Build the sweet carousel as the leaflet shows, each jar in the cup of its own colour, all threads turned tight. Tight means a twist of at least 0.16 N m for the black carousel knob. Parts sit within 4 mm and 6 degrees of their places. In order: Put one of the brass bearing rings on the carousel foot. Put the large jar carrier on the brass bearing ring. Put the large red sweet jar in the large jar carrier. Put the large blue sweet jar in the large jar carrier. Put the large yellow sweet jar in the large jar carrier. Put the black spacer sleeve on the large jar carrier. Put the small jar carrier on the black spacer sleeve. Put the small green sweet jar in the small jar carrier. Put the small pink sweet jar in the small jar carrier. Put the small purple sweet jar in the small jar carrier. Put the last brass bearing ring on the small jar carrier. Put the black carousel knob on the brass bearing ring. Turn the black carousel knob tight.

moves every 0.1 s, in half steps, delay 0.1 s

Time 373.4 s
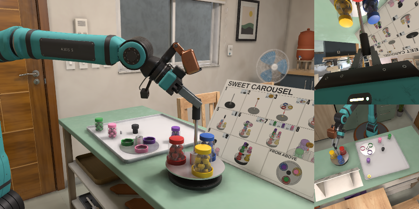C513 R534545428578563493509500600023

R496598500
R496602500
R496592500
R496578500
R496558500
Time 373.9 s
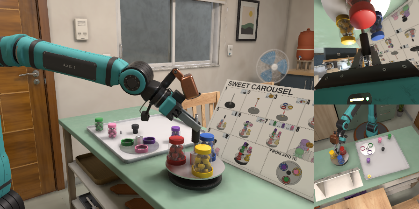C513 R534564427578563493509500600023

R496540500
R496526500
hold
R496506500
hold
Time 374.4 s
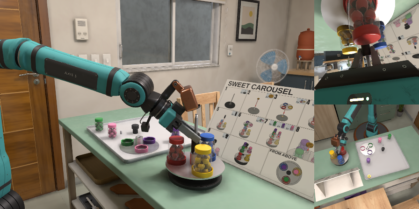C513 R534571427578563493509500600023

hold
hold
hold
R498496500
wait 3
R498496500500500498513
hold
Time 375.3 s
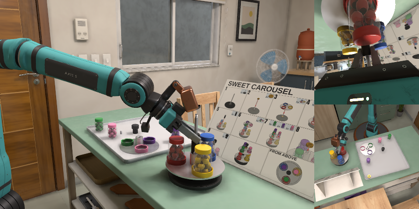C513 R534571427577563493509500600023

hold
R496498502500500500500
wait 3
R488490501
R476480504
R459470512
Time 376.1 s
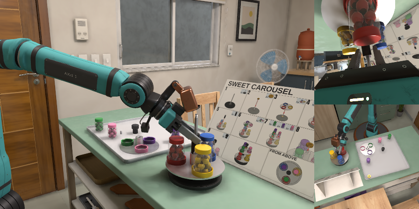C513 R534571427578563493509500600036

R446466523
R430468549498500498500
R420474574498498498514
R412482596500498496500
R409490609
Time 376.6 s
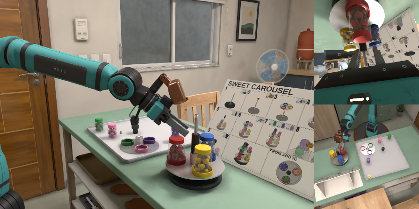C513 R524566433578562493509500600036

R412498614
R414504618500500498500
R416510618500498496500
R418514618
R418522618
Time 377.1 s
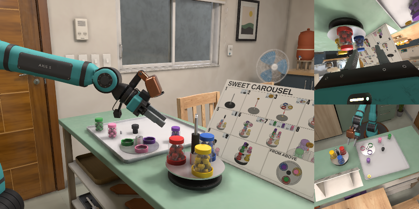C513 R508566455579560493509501600050

R422528617500498498500
R427536612
R432544604502498496500
R445550585
R457552566
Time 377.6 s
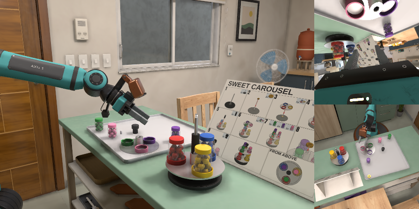C513 R493572477581559493508501600050

R473546542
R484540525
R491528513500500500500
R494518504
hold
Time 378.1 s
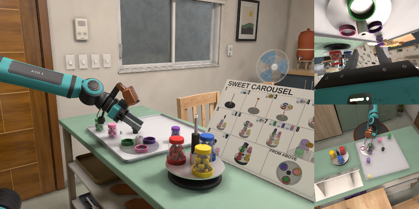C513 R487580486581558494507500600050

hold
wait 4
R500498498
hold
hold
hold
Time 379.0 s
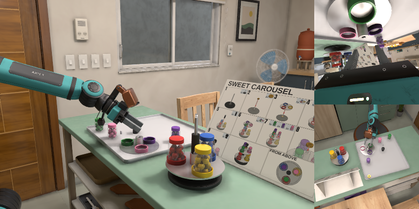C513 R487582486581558494508500600050

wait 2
R498508498
R498520500
R498534500
R498544500
R498546498
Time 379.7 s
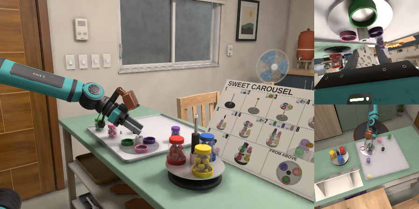C513 R487585486581558494508500600050

R498542498
R498534498
R498524500
R498514500
R498508500
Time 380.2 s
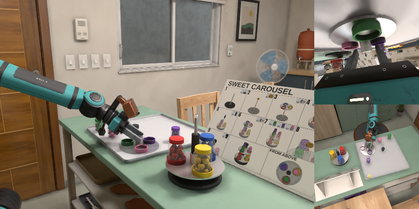C513 R487592485581558494508500600050

hold
hold
hold
R498498500500500500460
R498498500500500500460
R498498500500500500460
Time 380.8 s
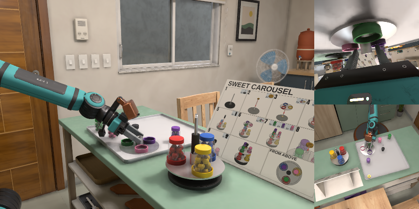C513 R487593486581558494508500600049

R498498500500500500471
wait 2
R500484498
R502466494
R511432485
R520402472
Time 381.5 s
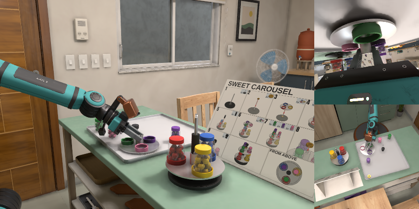C513 R488591485581558494507500600029

R531380458
R540372447
R549370436
R555374428
R558378423
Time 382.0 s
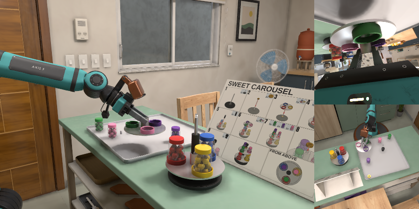C513 R495570477581558494507500600029

R560382419
R560390419500500498500
R558396421
R553412430
R544426441
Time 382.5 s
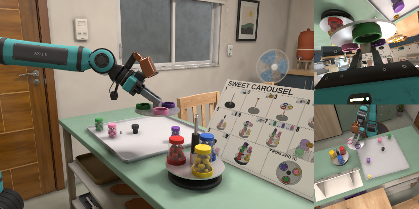C513 R506549462581558494507500600029

R531446456
R522462468
R513474481500500498500
R505484490
R502490496
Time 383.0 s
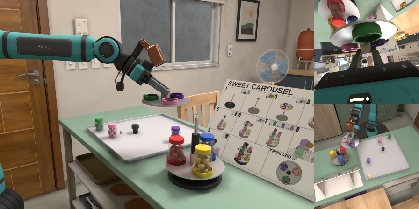C513 R512540454581558494507500600029

hold
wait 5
R505496488
R518496473
R540496445
R561498422
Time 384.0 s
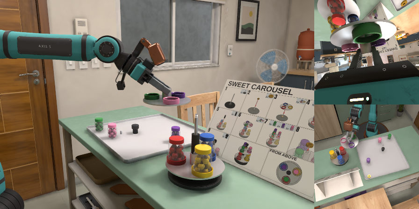C513 R514539453582558494507500600029

R572498407
R575498403
R568498411
R557500422
R544502439498500498500
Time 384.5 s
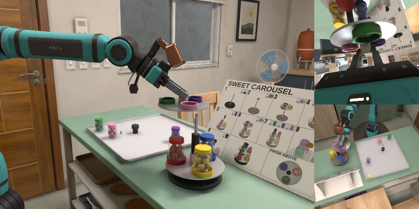C513 R525540438581558495507500600029

R531504456
R520508473
R509512487
R502516496
R498518498
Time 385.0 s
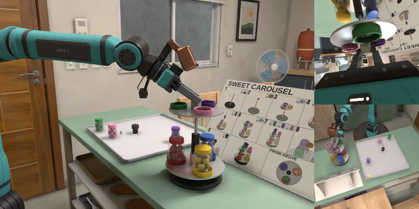C513 R534542428582558494507500600029

R498522500
R496526500
R496536500
R496546500
R496554500
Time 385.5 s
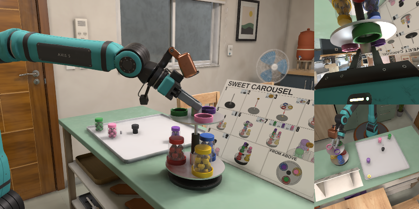C513 R534547427582557494507500600029

R498562500
R496552500
R496540500
R496524500
R496514500
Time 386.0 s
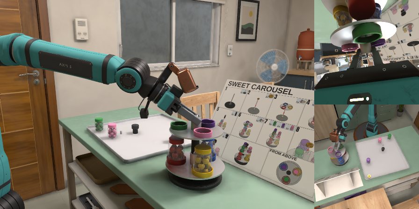C513 R534557427582557494507500600029

hold
hold
hold
R496496500
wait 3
R498496500500500500513
hold
